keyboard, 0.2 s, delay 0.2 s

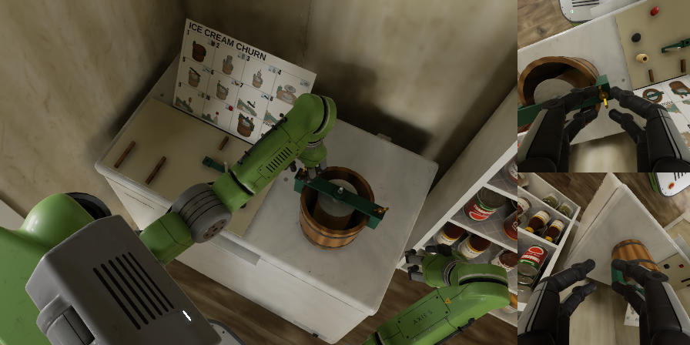R 374 1094 304, -9 89 45, -98 0 -20, 22, tips 18 -19 147, 18 19 147, -18 19 147, -18 -19 147. L 114 1118 546, 0 100 0, -67 0 75, 16, tips 19 16 146, 18 -16 147, -18 -16 146, -18 16 146. Base. Camera 1370, 0 90 43, 100 0 0

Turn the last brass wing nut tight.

R> x1 L> f8 e13 x12 thumb 0 -2 0 index 0 2 0 middle 0 1 0 ring 0 -1 0
